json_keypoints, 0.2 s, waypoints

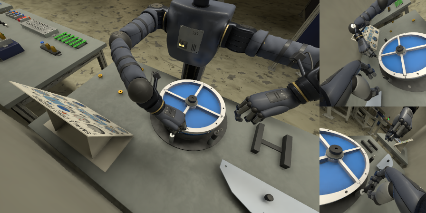R 547 140 143, -3 2 -100, -27 96 3, 13, tips 15 33 123, 24 62 125, 6 61 125, -10 43 56, -22 42 51. L 441 350 243, 1 0 -100, -50 87 -1, 29, tips 15 -25 124, 23 -69 126, 6 -68 125, -10 -40 66, -21 -39 59. Base. Camera 815 230 641, -52 -30 -80, -51 86 1
{"right": {"points": [549.8, 137.3, 262.8, 550.9, 123.5, 142.4, 542.1, 155.5, 143.3], "thumb": [14.6, 33.5, 123.3], "index": [23.7, 62.1, 124.7], "middle": [5.7, 61.3, 124.6], "ring": [-10.5, 43.3, 55.5], "little": [-21.8, 41.6, 50.8]}, "left": {"points": [440.3, 350.6, 362.7, 428.7, 371.5, 242.6, 453.2, 329.1, 242.9], "thumb": [15.0, -24.7, 124.4], "index": [23.3, -69.0, 125.6], "middle": [5.8, -68.3, 125.2], "ring": [-9.8, -40.5, 65.8], "little": [-21.2, -38.8, 59.3]}, "base": [0.0, 0.0, 0.000]}

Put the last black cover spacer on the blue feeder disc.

{"right": {"points": [550.0, 137.5, 257.6, 549.3, 130.1, 137.4, 544.0, 149.4, 137.9], "thumb": [16.9, 50.0, 117.0], "index": [21.8, 51.3, 120.9], "middle": [5.5, 53.1, 121.3], "ring": [-10.7, 43.7, 55.2], "little": [-21.4, 41.6, 50.9]}, "left": {"points": [440.1, 350.4, 362.8, 428.5, 371.3, 242.7, 453.1, 328.9, 243.0], "thumb": [15.2, -24.4, 124.4], "index": [23.3, -68.9, 125.6], "middle": [5.8, -68.6, 125.2], "ring": [-9.9, -40.6, 65.1], "little": [-20.9, -38.8, 59.3]}}
